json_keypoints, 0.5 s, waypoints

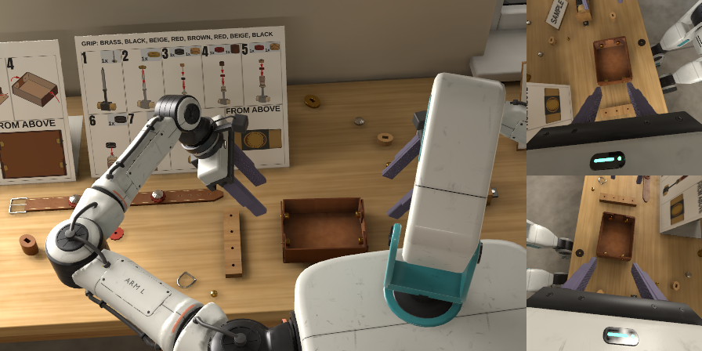R 472 -87 141, 6 49 -87, 99 -12 1, 84. L 504 164 141, -6 -50 -87, -99 13 0, 61. Base. Camera -490 271 1407, 63 -7 -77, -14 -99 -2
{"right": {"points": [464.4, -146.5, 245.2, 420.7, -81.0, 140.9, 523.6, -93.4, 141.5]}, "left": {"points": [511.6, 223.2, 245.2, 464.4, 168.7, 141.2, 544.3, 158.6, 141.4]}, "base": [0.0, 0.0, 0.000]}

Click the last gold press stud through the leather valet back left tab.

{"done": true}
